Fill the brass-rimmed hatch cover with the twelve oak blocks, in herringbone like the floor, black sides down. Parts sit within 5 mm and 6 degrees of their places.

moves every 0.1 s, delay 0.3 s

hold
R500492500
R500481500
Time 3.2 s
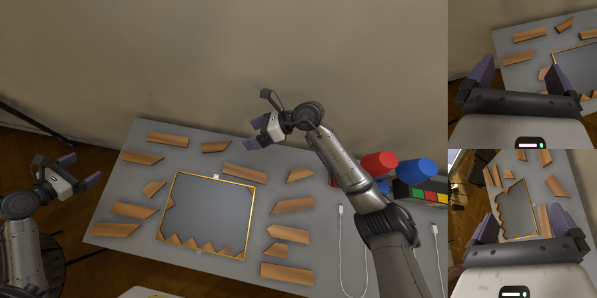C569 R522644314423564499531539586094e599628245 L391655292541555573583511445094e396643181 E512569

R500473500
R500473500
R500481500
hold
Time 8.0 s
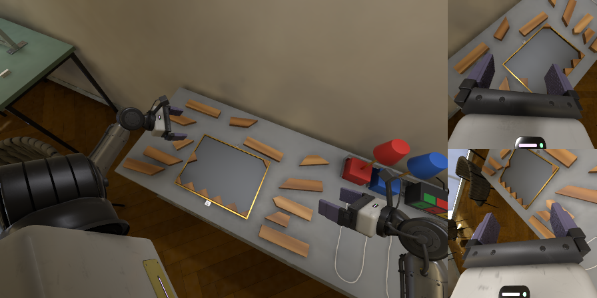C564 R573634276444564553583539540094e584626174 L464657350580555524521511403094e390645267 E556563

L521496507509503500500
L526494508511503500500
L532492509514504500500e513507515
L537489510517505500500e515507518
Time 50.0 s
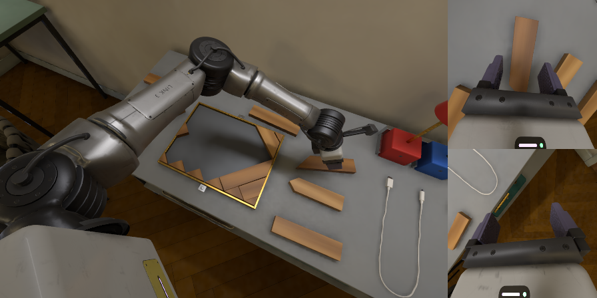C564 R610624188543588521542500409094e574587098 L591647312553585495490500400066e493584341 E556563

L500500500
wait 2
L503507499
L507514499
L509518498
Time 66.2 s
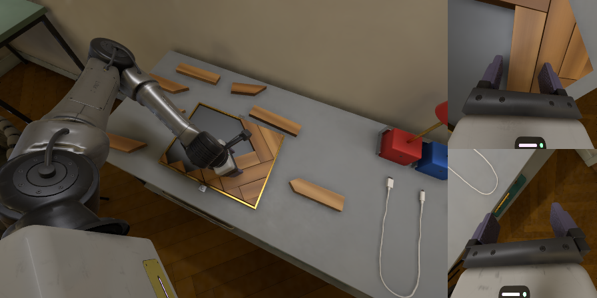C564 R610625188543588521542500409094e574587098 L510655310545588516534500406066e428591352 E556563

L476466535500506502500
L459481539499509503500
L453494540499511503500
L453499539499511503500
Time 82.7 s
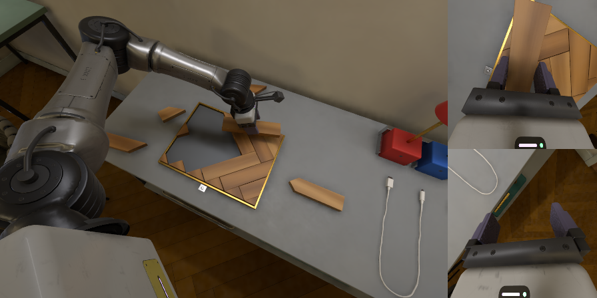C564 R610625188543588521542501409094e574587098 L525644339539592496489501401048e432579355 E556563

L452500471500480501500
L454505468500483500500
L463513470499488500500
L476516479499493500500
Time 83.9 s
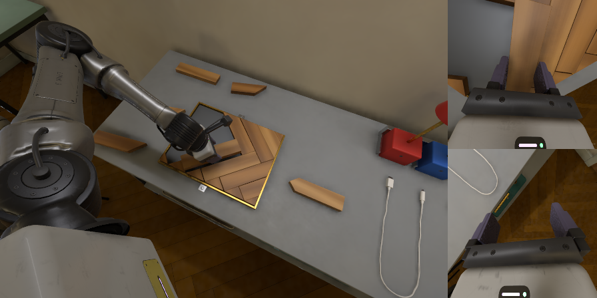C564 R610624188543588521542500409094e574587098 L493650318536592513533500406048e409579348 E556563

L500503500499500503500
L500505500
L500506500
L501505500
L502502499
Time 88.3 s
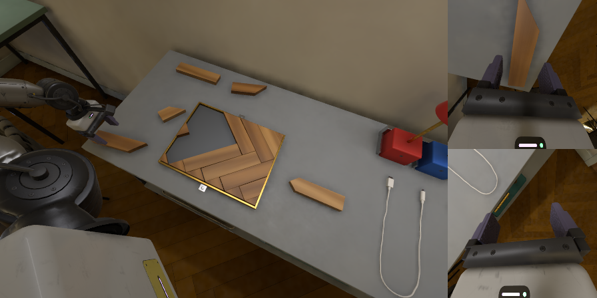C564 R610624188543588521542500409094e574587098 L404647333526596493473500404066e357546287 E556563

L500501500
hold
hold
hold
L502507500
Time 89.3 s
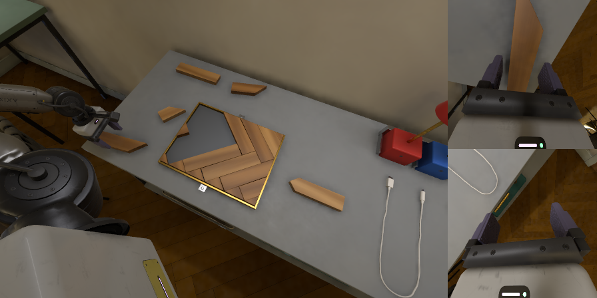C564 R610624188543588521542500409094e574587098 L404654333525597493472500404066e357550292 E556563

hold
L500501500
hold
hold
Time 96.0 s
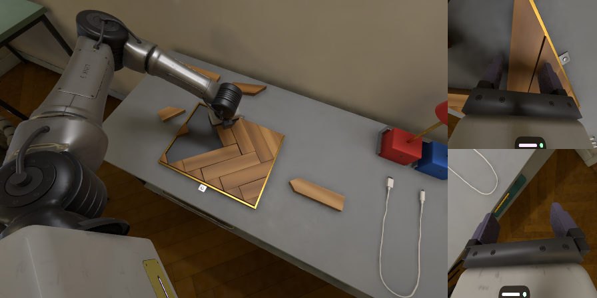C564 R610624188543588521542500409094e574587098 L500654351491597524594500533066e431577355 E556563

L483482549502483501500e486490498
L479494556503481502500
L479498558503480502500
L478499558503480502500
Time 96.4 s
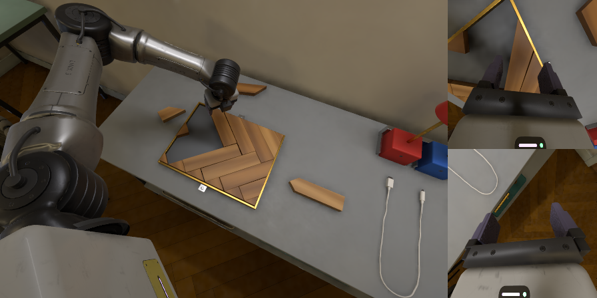C564 R610624188543588521542501409094e574587098 L496641362488596525590500544066e425573354 E556563

L479499557503481502500
L479499557503481503500
L479500557503480503500
L479503557502480503500e523503504
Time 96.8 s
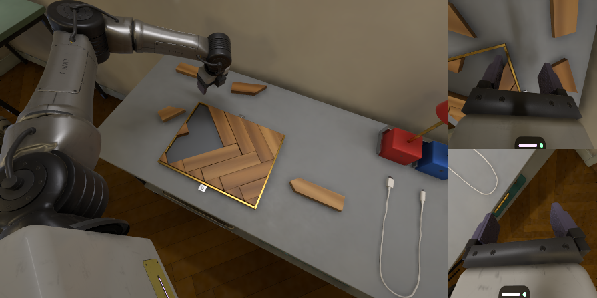C564 R610624188543588521542500409094e574586098 L487640386478595523573500568066e422571353 E556563

L480506556502481503500e529504503
L483513546502485503500e531507502
L487523530502491502500
L493525514501496501500
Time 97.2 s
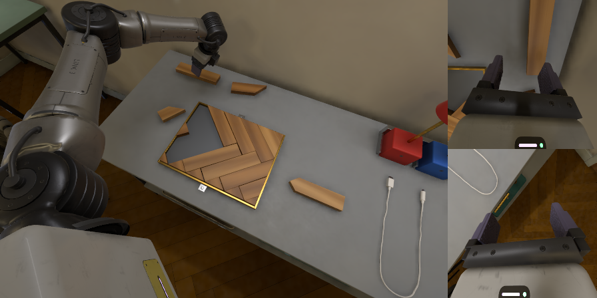C564 R610624188543588521542500409094e574587098 L478640409469593518551501586066e428572355 E556563

L497518504
L500509501
L500503501501500500500
hold
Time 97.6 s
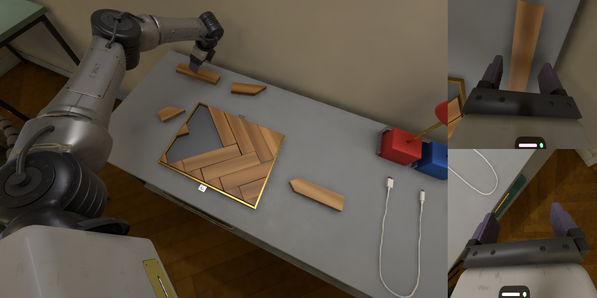C564 R610624188543588521542500409094e574587098 L473649420464592515540501592066e439577355 E556563

L500501500
hold
hold
hold
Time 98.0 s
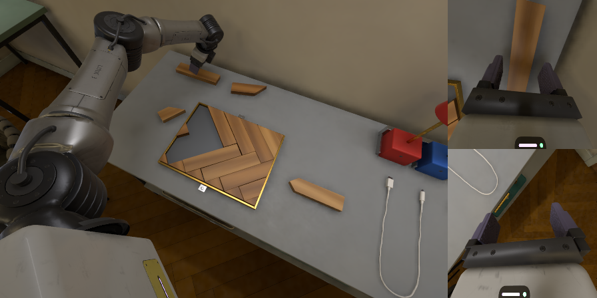C564 R610624188543588521542500409094e574587098 L473650420464592515540500592066e440578355 E556563

L498507501
L495515502
L494519502
L495516503
L497511502
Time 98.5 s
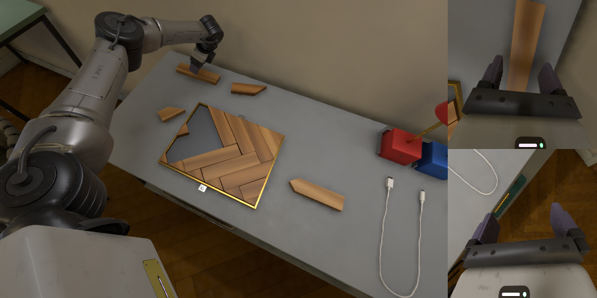C564 R610624188543588521542500409094e574587098 L473651421464592516540500592066e440578355 E556563

L499506501
L499503500
hold
hold
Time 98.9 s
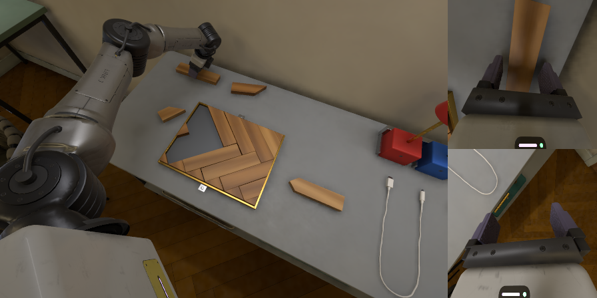C564 R610624188543588521542500409094e574587098 L471658422464592515540500592066e442582355 E556563

hold
hold
L500500500500500500474
hold
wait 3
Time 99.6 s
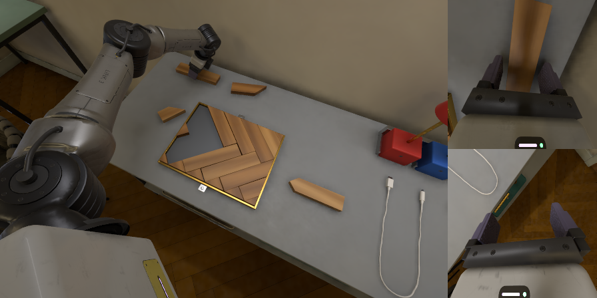C564 R610624188543588521542500409094e574587098 L471658421464592515540500592066e442582355 E556563

hold
hold
hold
L500493500
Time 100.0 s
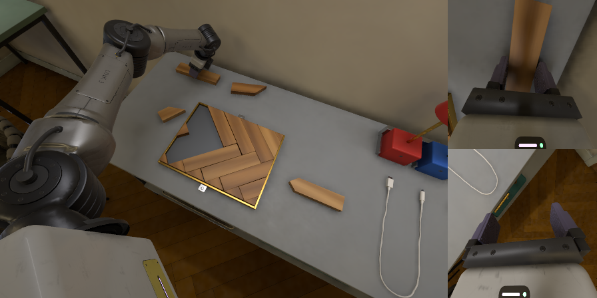C564 R610624188543588521542500409094e574587098 L470658421464592515540500592049e442582355 E556563

L500480500
L501469495500505500500
L501463484500513500500
L501470471500522500500
L501486462500528500500
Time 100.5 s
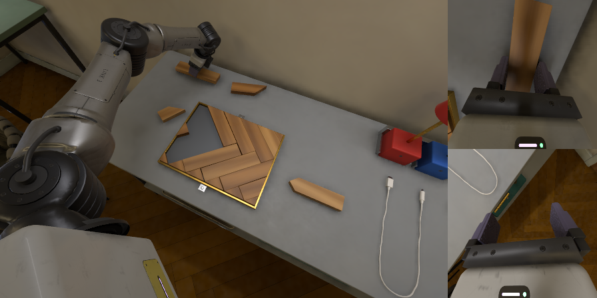C564 R610624188543588521542500409094e574587099 L470655421464592515540500592048e440580355 E556563

L502498457499531500500
L504501455499532500500
L504500456499533500500
L503500456499533500500
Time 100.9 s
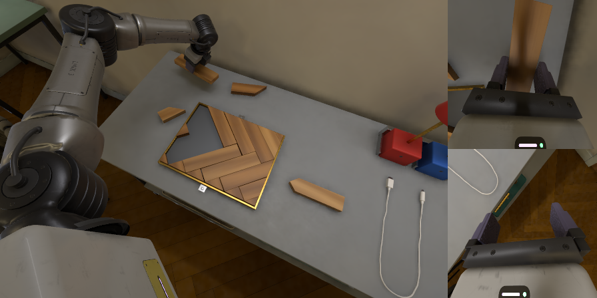C564 R610625188543588521542501409094e574587098 L471644411470592525564500577048e424573353 E556563

L503501455500533500500
L504501455500533500500
L504501455499533500500
L504500455499533500500
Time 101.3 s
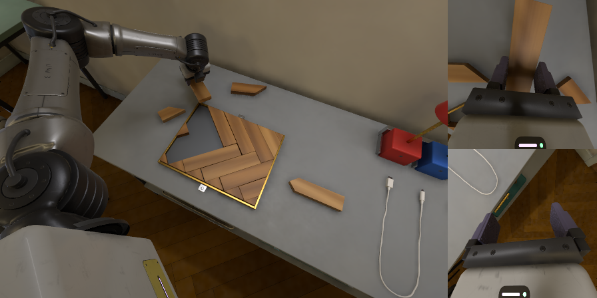C564 R610624188543588521542500409094e574587098 L472644393484592536592500540048e409572349 E556563

L504500455499533500500
L504501456500532500500
L505501458500532500500
L505500461499532500500
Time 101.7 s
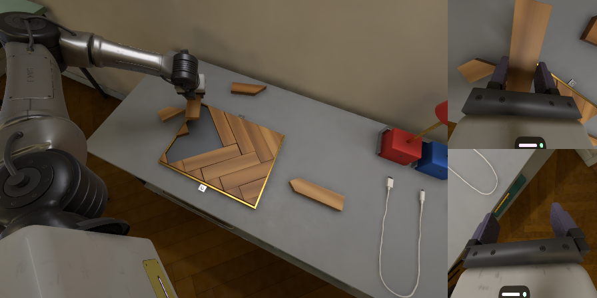C564 R610624188543588521542500409094e574587098 L474644374502592539600500493048e398571344 E556563

L506500464499533500500
L506500466499533500500e490500492
L505500462500532500500e492502492
L503500453500532500500
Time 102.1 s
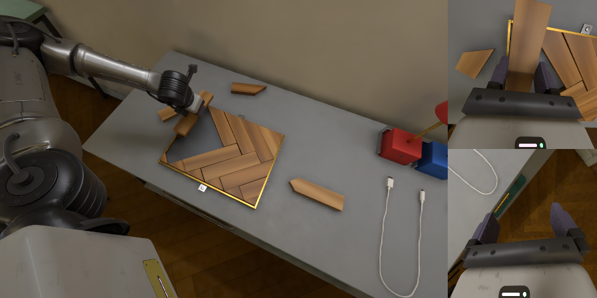C564 R610624188543588521542500409094e574587098 L476644357519592534586501449048e392571340 E556563

L500504449500529500500
L497513453499522500500
L497516467499514500500
L498513484
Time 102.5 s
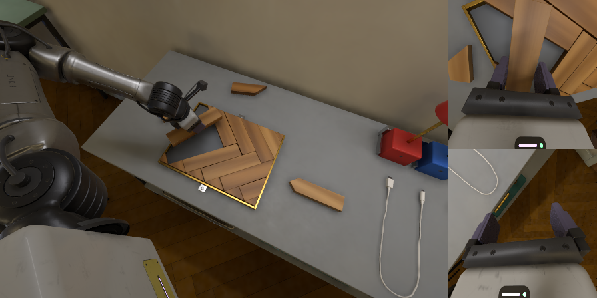C564 R610624188543588521542500409094e574587098 L478644340532592522554501416048e388571337 E556563

L499507496
L500503500500500500500
hold
hold
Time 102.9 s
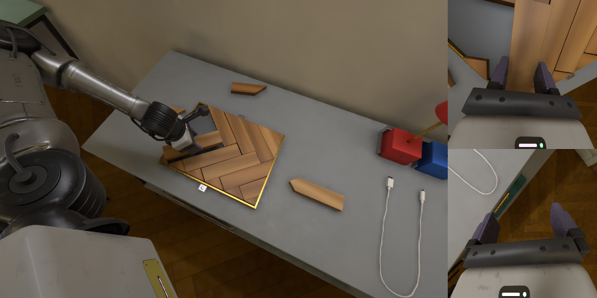C564 R610624188543588521542500409094e574587098 L477649326537592513533500406048e389571338 E556563

hold
hold
L500501501500500502500
L501503501499500503500
L501505501
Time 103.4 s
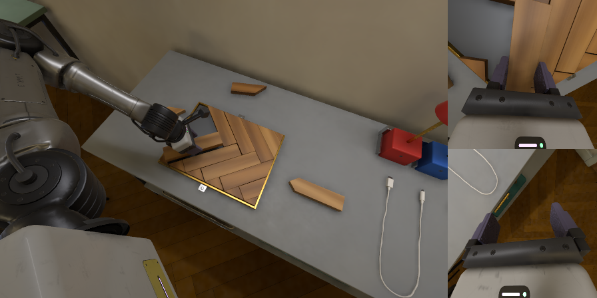C564 R610624188543588521542500409094e574587098 L477650326537592513533500406048e390571338 E556563

L501506500
L501505499
hold
L501501500
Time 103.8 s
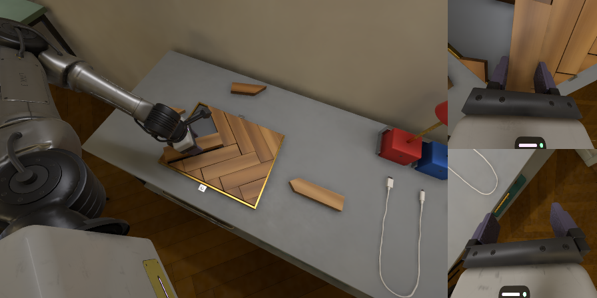C564 R610624188543588521542500409094e574587098 L478652326534593512533500406048e391572340 E556563

L501501500
L500503500501500498500
L499504499501500497500
L499505499
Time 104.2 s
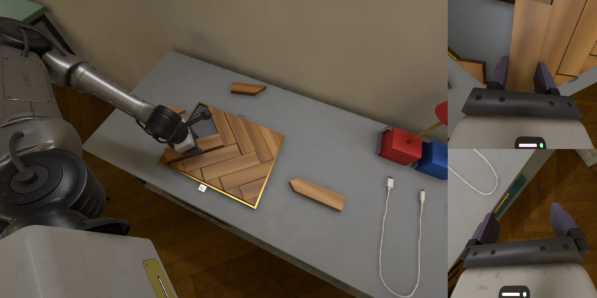C564 R610624188543588521542500409094e574587098 L478653326534593512533500406048e393572340 E556563

L500504499
L500503500
L500501500
hold
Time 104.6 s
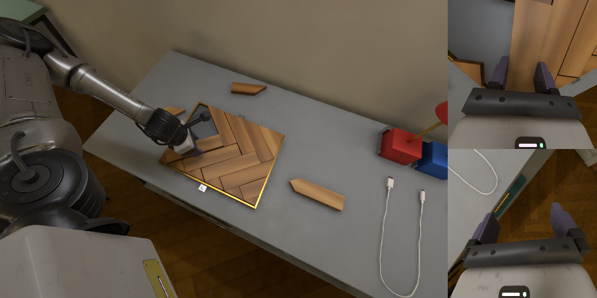C564 R610624188543588521542500409094e574587098 L478655325537592513533500406048e393572340 E556563

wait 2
L500501500501500500518
hold
L500501500500500500500
hold
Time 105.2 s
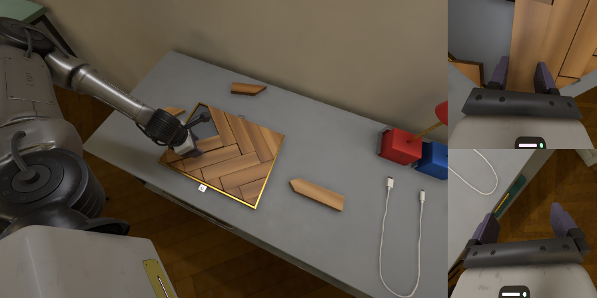C564 R610624188543588521542500409094e574587098 L478655325537592513533500406048e393573341 E556563

hold
hold
L504494511
L511482533
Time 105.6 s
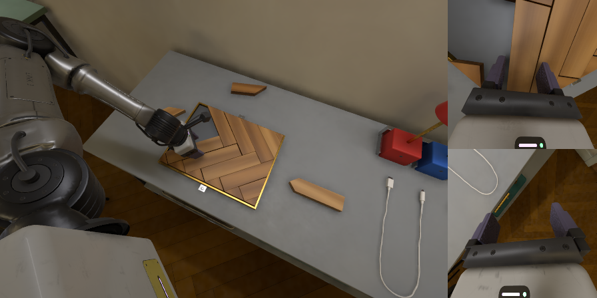C564 R610625188543588521542500409094e574587098 L478655325537592513533500406062e393573341 E556563

L523468536501502499500
L535460514501505499500
L548466488500509498500
L559482473500512498500e556505529
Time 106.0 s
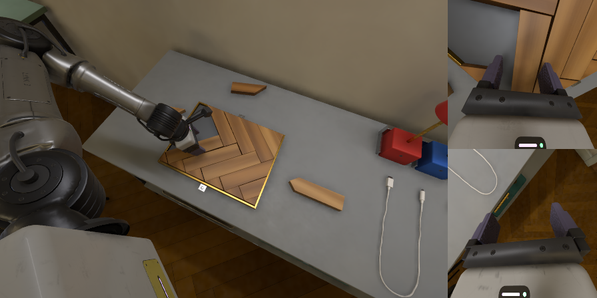C564 R610624188543588521542500409094e574587099 L480652331537592513533500406066e392572340 E556563

L564494466501513498500e571506531
L563498464501513497500e577505525
L558500462500514497500e575504517
L553500461500514497500
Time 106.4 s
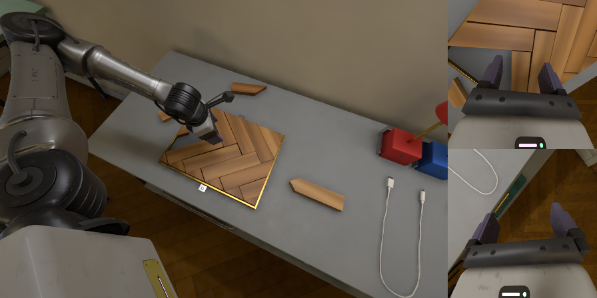C564 R610624188543588521542500409094e574587098 L498640330540591509522500403066e405572347 E556563

L550500461500514498500
L548499464500513498500
L549500467499513497500e559502496
L551499470499514497500
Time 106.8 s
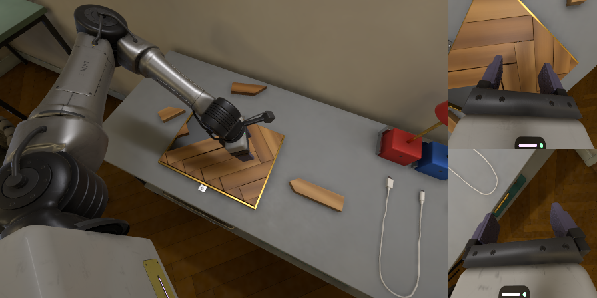C564 R610625188543588521542500409094e574587098 L523639315544590502503500400066e436574355 E556563

L554499473500514497500
L557499475500514497500
L557502476499513497500e555500481
L557505477499513498500
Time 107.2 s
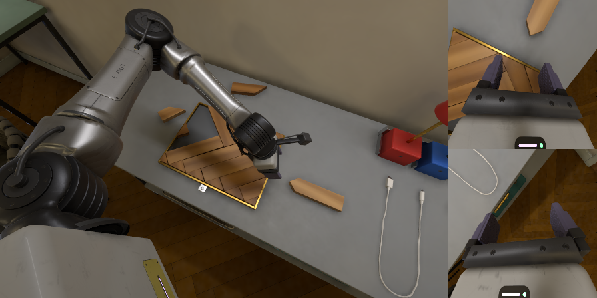C564 R610625188544588521542500409094e574587098 L543639301546588492483500401066e461576354 E556563

L548513481499511498500
L533523487499507498500
L516526493500503499500
L505519498500501500500
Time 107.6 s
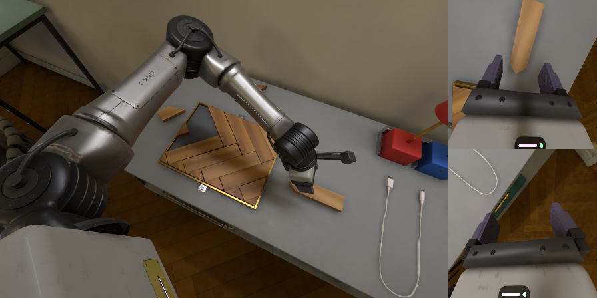C564 R610624188543588521542500409094e574587098 L567640291547587483465500406066e484576347 E556563

L501510501
hold
hold
hold
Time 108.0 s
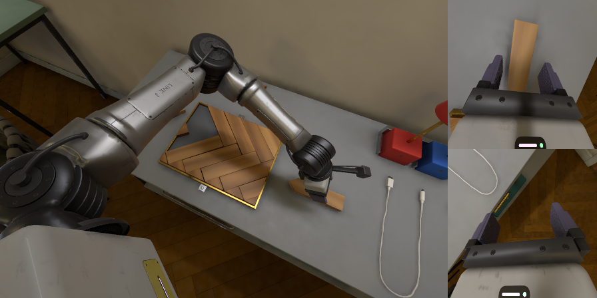C564 R610624188543588521542500409094e574587098 L577648287546586479458500409066e492582342 E556563

L499501500
hold
hold
hold
L503507499
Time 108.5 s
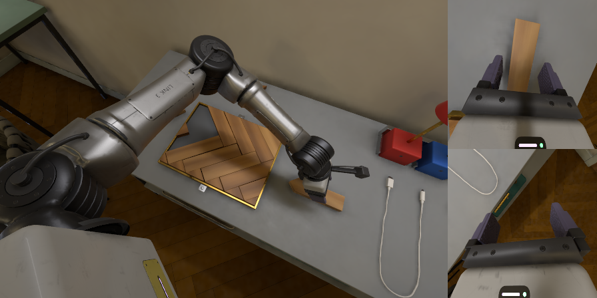C564 R610624188543588521542500409094e574587098 L577649287547586479458500409066e492583341 E556563

L506514497
L507518495e508508493
L507516496
L505511498
L502506499
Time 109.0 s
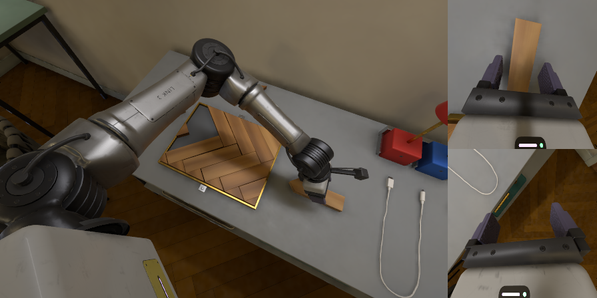C564 R610624188543588521542500409094e574587098 L578652286546586479458500409066e493585340 E556563

L501502500
hold
hold
hold
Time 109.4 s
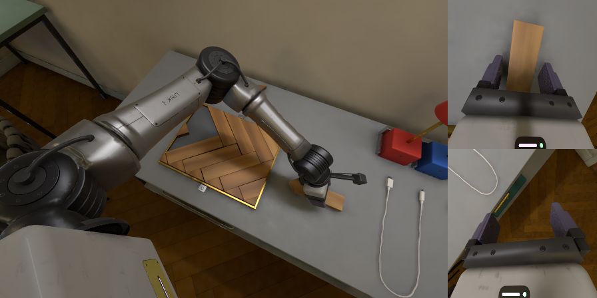C564 R610625188543588521542500409094e574587098 L580657285546586479458500409066e496587338 E556563

hold
L500500500500500500474
hold
hold
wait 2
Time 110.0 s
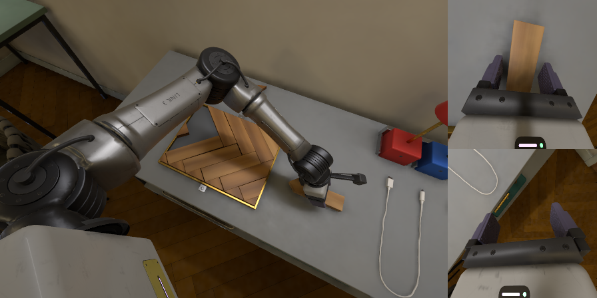C564 R610625188543588521542500409094e574587098 L580658285546586479458500409066e496588338 E556563

hold
hold
hold
L500493500500500500490
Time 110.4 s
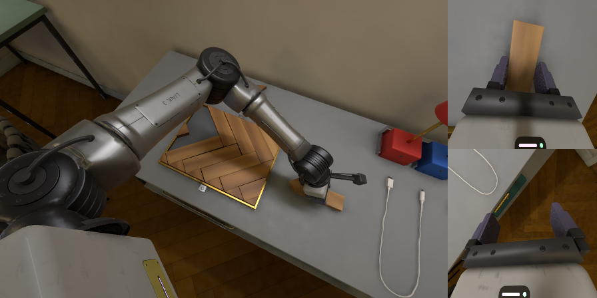C564 R610625188543588521542500409094e574587098 L580658285546586479458500409048e496588338 E556563

L500481500
L494469505500502500500
L482464514500505500500
L468471524500508500500e467474523
L457485532500510500500
L451497536500512500500
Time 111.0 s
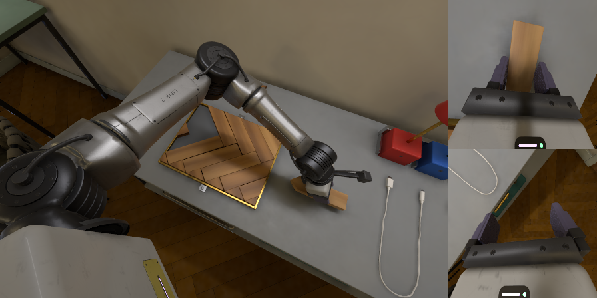C564 R610625188543588521542500409094e574587098 L579651286546586478458500409048e494584340 E556563

L449501537500513500500
L449501536500513501500
L449501537500512501500
L449501537500512500500e443495509
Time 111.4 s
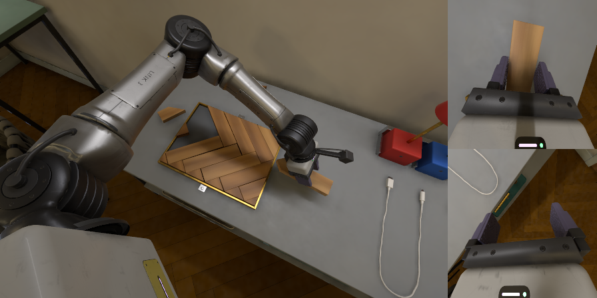C564 R610624188543588521542501409094e574587098 L563643297543586473446501416048e477576350 E556563

L449501537500512500500
L449500538500513500500
L449501537500513501500
L449501537500512501500
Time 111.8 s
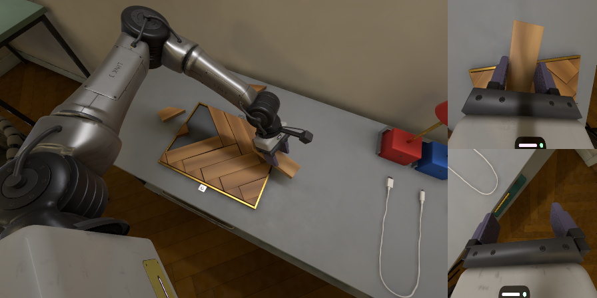C564 R610624188543588521542501409094e574587098 L542643312538586465432501427048e453575355 E556563

L450500537500512500500
L449501538500513500500
L450500538500513500500
L450500537500512501500
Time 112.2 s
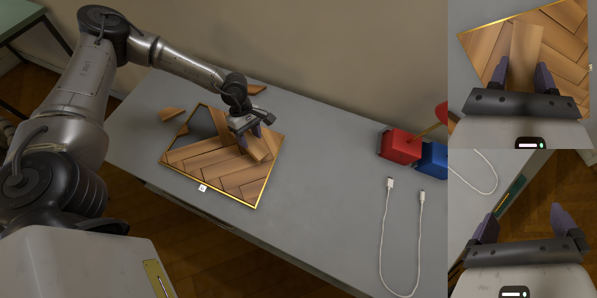C564 R610625188543588521542501409094e574587098 L521644327531586459420500440048e431574355 E556563

L450500537500512501500
L456505533500511500500
L467513525500509500500
L481516514
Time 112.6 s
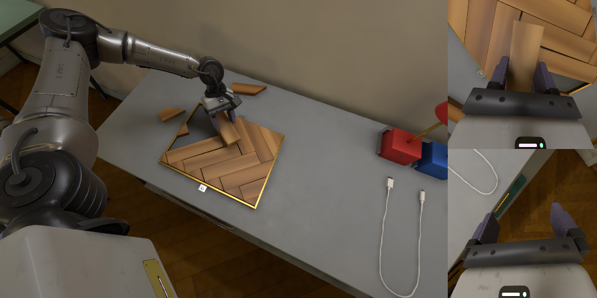C564 R610625188543588521542501409094e574587098 L500644343523586454411500455048e414574351 E556563

L492513506501502501500
L498508502
hold
hold
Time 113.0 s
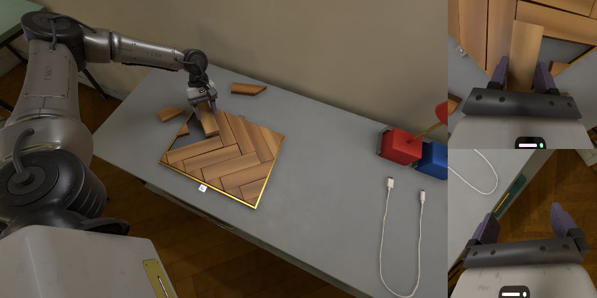C564 R610625188543588521542500409094e574587098 L486647353518586451406500466048e408574349 E556563

hold
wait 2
L500503501
L500507501
L500509501
